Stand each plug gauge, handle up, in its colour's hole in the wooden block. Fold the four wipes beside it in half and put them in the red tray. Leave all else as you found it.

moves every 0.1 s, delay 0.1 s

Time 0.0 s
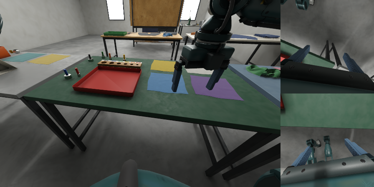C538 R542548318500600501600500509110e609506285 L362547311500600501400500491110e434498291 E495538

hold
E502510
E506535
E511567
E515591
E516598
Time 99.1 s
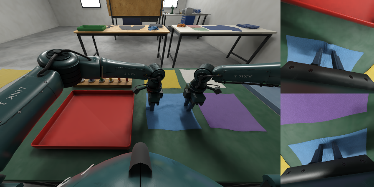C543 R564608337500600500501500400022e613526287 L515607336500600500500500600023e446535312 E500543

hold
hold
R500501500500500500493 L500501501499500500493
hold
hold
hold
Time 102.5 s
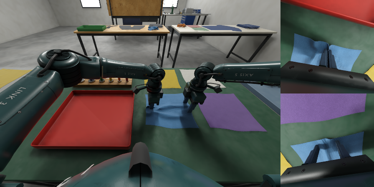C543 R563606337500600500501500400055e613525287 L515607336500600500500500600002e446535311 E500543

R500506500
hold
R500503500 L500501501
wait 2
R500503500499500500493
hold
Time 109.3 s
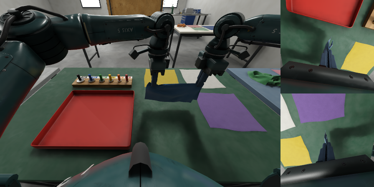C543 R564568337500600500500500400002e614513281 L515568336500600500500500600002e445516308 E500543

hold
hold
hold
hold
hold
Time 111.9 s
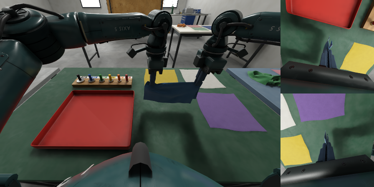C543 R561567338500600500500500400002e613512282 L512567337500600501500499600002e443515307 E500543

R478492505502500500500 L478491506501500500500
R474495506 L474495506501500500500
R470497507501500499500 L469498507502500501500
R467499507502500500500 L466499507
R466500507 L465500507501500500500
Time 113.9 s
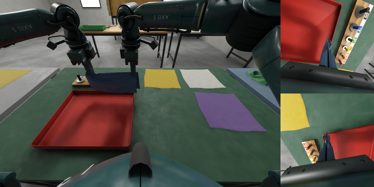C543 R488564352500599511500511401002e552507305 L440564352500599512499488599002e392519288 E500543

R481504508502500500500 L480504507502500500500
R483505508502500500500 L482505507
R484506508 L482506507501500501500
R485506508502500500500 L483506507501500501500
R489508507 L487507506
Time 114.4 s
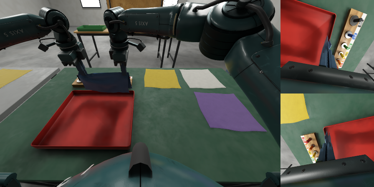C543 R478567356500599514500514401002e540512305 L429566356500599514500486599002e388521285 E500543

R493509506 L492509504501500500500
R498511505 L496512503
R501512503 L499513502
R502510503 L500510502
R501507502 L500507502
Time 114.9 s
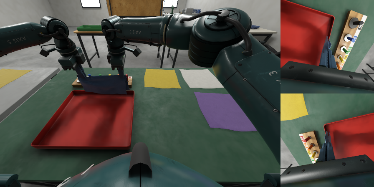C543 R476572358500599514500514401002e537515305 L427572357500599514500486599002e387524285 E500543

hold
hold
R501500500
hold
hold
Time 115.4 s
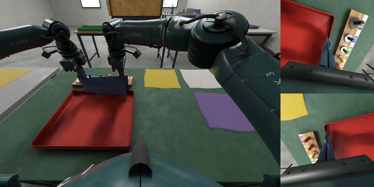C543 R476573358500599514500514401002e537516306 L427573358500599515500485599002e387524286 E500543

hold
hold
hold
hold
hold
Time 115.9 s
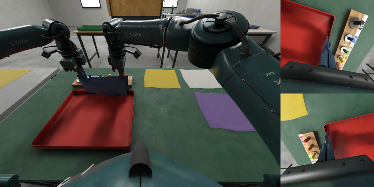C543 R476573358500599514500514401002e537516306 L427573358500599515500485599002e387524286 E500543

hold
R501502499501500499500 L499503499
R501505498 L499506497501500500500
R500508497501500500500 L499508496
R500511495501500500500 L500510495502500501500
R501512494502500500500 L500511494
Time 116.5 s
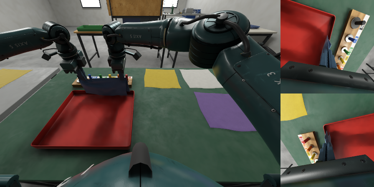C543 R476576357500599516500516401002e538516306 L427576356500599516500484599002e386526284 E500543

R501511493 L500511493502500500500
R501509493502500500500 L499511492502500500500
R501509491503500499500 L499510491503499500500
R501509489504500499500 L499509490503500500500
R501508488504500500500 L500508488503500500500
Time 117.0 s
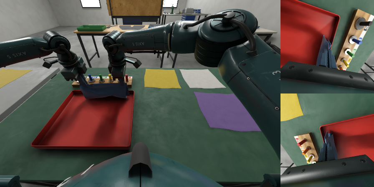C543 R476582353500598520500520402002e542515307 L427581352500598520499480598002e382528280 E500543

R501508489504500500500 L500508488504500500500
R501508488503500500500 L499509488504500500500
R500509488503500499500 L499509487504500500500
R501509488504500499500 L499509487504500501500
R501509487505500500500e500490496 L499510487504500501500
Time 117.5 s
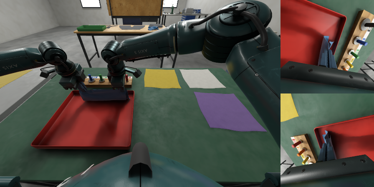C543 R476586347500597526500526403002e544513306 L427585346500596527500473596002e378530275 E500543

R501509487504500500500 L500510487504500500500
R501510487504500499500 L500510487504500500500
R501510487504500499500 L499510487504500500500
R501510487504500500500 L499510487504500500500
R501510488504500500500 L500510487504500500500
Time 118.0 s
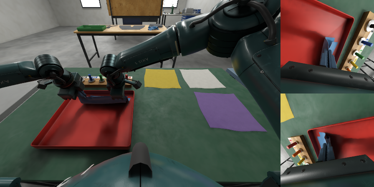C543 R476591340500594534501534406002e543509304 L427591339500594534500466594002e373534268 E500543

R501509488505500499500 L499510487504499500500
R501509488505500499500 L499510488504499500500
R501510487504501500500 L499510487504500501500
R501510487504501500500 L499510487504500501500
R501510488504500499500e494503500 L499510488504500500500
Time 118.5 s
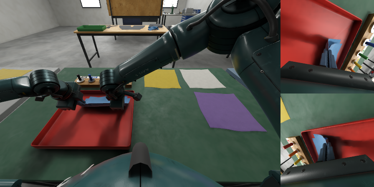C543 R476597333499591541500541409002e540507303 L427596332500591541499459591002e370537261 E500543

R501510488504500499500e497508503 L499510488504500500500
R501509488503500500500e497507502 L500508489
R501508489502500500500e496503500 L499507489502500501500
R501507490e496504501 L499508489
R501507490501500499500e497508503 L499508489501499500500
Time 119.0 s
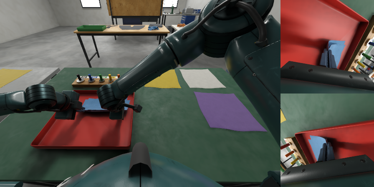C543 R476602326499589547500547411002e538509304 L427601325500588547500453588002e368539255 E500543

R501506492e499508503 L499506492
R500504494e500508503 L499504494
R500502497501500500500e500505502
Re500502501 L499501499
hold
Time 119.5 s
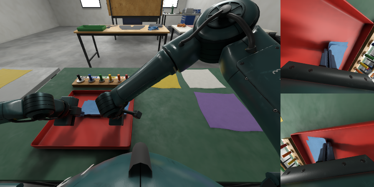C543 R476604323499588548501548412002e538513305 L427604322500588548499452588002e368540253 E500543

hold
R501500499500501499520 L499500500500500500520
hold
hold
hold
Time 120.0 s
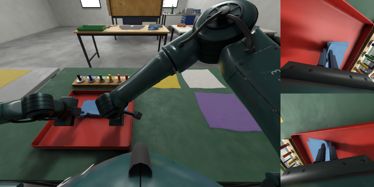C543 R476604323500588548500548412017e538513305 L427604322500588548499452588013e368540252 E500543

hold
hold
R500499498499499500500 L500499498
R500498496 L500498496499500500500
R500497494498500500500 L500497494498500500500
R500495492497500500503 L500496492497500500503
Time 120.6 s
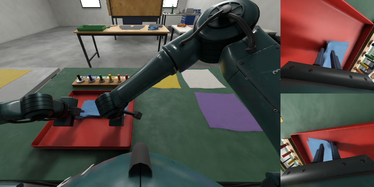C543 R476604322500588547501547412022e538512305 L427603321500588547499453588022e367540252 E500543

R500493492496500500500 L500493492496500500500
R500491492495500500500 L500490493495500500500
R500489493494500500500 L500488493494500500500
R500486495494500500500 L501486495494500500500
R501482498493500500500 L502483498493500500500
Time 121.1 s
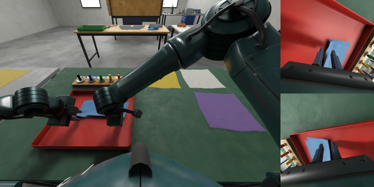C543 R476599318500592540501540408025e541511305 L427599317500592540499460592025e367539251 E500543

R503479500491500500500 L503481501491500500500e504489513
R505476504489500500500 L505477504489500500500e506486520
R506474507488500500500 L506473507489500500500e509483523
R507473508488500500500 L508472508488500500500e511484526
R507473507489500500500 L507473508488500500500e512485525
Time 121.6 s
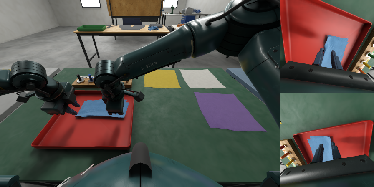C543 R478587319500597522501522403025e550509306 L429587318500597523499477597025e370533259 E500543

R506477506491500500500 L506478506490500500500
R504485504493500500500 L504484504494500500500
R502492502 L502492502497500500500
L501498501
hold
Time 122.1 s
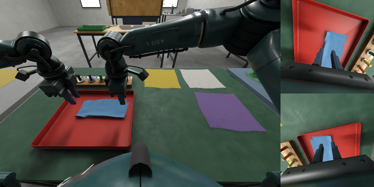C543 R481576321500600507501507400025e555509306 L432576321500600507499493600025e375527268 E500543

hold
hold
hold
R508500505500503500503 L501501501
R518499510499507500510 L504501503
R528498516499510500500 L507500505
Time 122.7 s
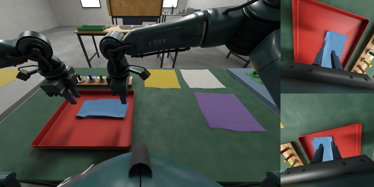C543 R484576323500600507498507400031e556509306 L433576321500600508499492600025e375527269 E500543

R534497519499512500509 L508500506499500500503
R537496521499514500500 L508500506
R538497521499514500507 L508500506
R535499521499514500500 L508500506
R531500521500514500506e519499495 L508500506499500500503
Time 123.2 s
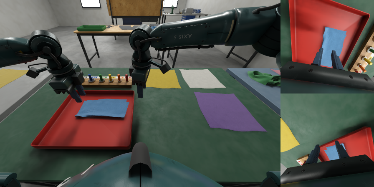C543 R503575334501600505473505404051e571509305 L437576324500600507499493600028e378526273 E500543

R524504521501515501500 L508500506
R517507521501516502507 L509500506
R514509521501516502500 L509500506
R513509521502516502506 L508500506499500500503
R513510521502516502500 L508500506
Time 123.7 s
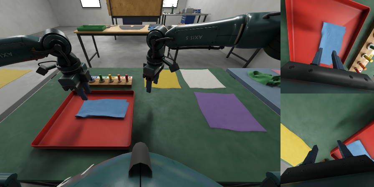C543 R515578346500600506446505416068e578511304 L442576328500600505499495600034e381524279 E500543

R513510522502516502506 L508500507
R513509521502516501500 L509501507
R513509521502516501506 L508500506500500500503
R513509521502516502500 L508500506
R514509521502516502507 L508500506499500500500
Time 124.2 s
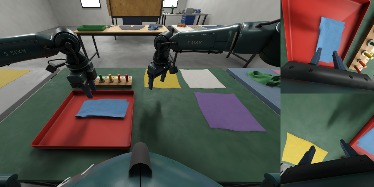C543 R522583358499600510422505437082e580515305 L446576331500600504499496600037e386524284 E500543

R514509521502516502500 L509500506
R513510521502516502506 L509500506499500500503
R513509521502516502500 L509500506
R513509522502516502506 L508500506
R513509521502516502500 L508500506
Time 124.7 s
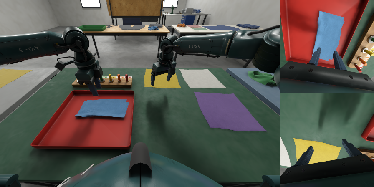C543 R530588370498599513407503464099e580520306 L451577335500600503499497600040e390523288 E500543

R513509521502515502506 L508500506
R514510521502515501500 L509500506499500500500
R513510521502516501503 L509500507499500500504
R510512519502513502500 L508501507
R507513516501508501500 L508501506500500500504
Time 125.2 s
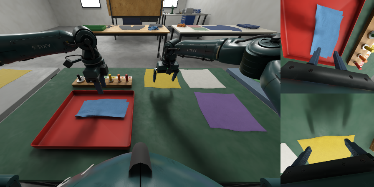C543 R537595382499599517400500496110e575527309 L456577339500600502499498600044e396523293 E500543

R504516513501504500500 L508500506
R501519510 L508500506
R500518508 L508500506499500500500
R499516507 L509500506499500500503
R500512505500500500500 L509500506
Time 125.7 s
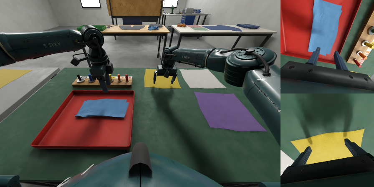C543 R538603387500598518400500499110e571533311 L461577342500600501499499600049e400523296 E500543

R500508502 L508500506
R500505501 L506500504
R500503500 L504500503499500500500
R500501500 L502500502
L501500501
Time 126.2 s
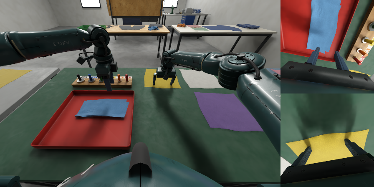C543 R538607388500598518400500499110e569537312 L464577344500600500499500600049e404523299 E500543

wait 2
R500501500
R500502500
R500502497
R500502495
R500502491
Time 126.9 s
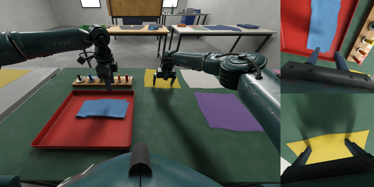C543 R538607388500598518400500499110e569536312 L464577344500600500499500600049e404523299 E500543

R500502488
R500502485e513489496
R500502483
R500502482
R500502483
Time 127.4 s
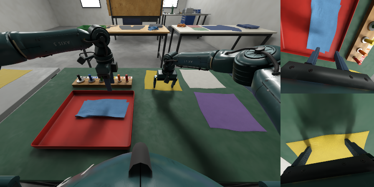C543 R538607380500598519400500499110e577531309 L464577344500600500499500600049e404523299 E500543

R501502484
R501502485
R500502490
hold
hold
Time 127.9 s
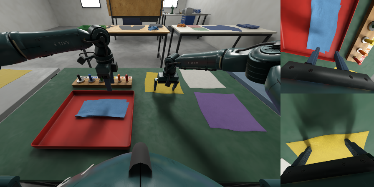C543 R538607375500598519400500499110e581528308 L464577344500600500499500600049e404523299 E500543

R500502494
R500502489
R500502483
R500502479
R501502478
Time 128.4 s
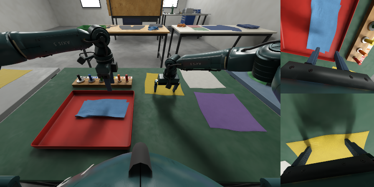C543 R538607370500598519400500499110e584527307 L464577344500600500499500600049e404523299 E500543

R501502478
R500502477
R500502477
R500502477
R501502477
